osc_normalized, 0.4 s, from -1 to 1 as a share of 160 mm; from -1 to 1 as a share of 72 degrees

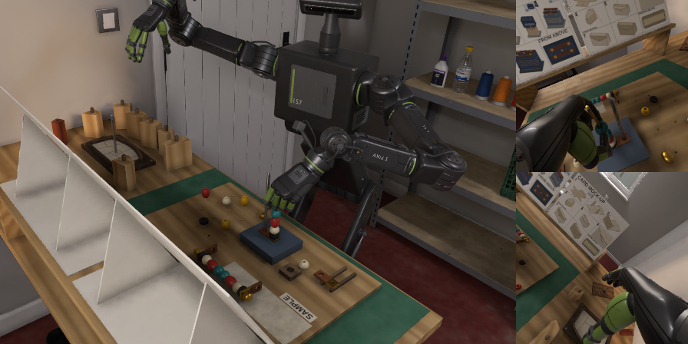R 417 -365 402, 0 0 -100, 100 0 0, 96, tips 15 -12 123, 21 106 124, 4 106 125, -13 107 122, -28 104 102. L 501 163 143, -6 -33 -94, -98 17 0, 10, tips 18 -29 107, 18 -63 108, 6 -45 63, -10 -43 56, -22 -42 51. Base. Camera 1345 712 817, -70 -51 -50, -61 79 5

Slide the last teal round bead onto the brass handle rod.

[0.000, 0.000, 0.000, 0.000, 0.000, 0.000, -1.00, 0.000, 0.000, 0.000, 0.000, 0.000, 0.000, 0.000, 0.000, 0.000, 0.000, 0.000, 0.000, 0.000, 0.000, 0.000, -0.002, 0.000, -0.056, 0.000, 0.000, 0.000, 0.79, -0.001, 0.039, 0.015, -0.013, -0.067, 0.026, 0.000, 0.000, 0.000, 0.000, 0.000, 0.000, 0.000, 0.000, 0.000, 0.000, 0.000, 0.000]
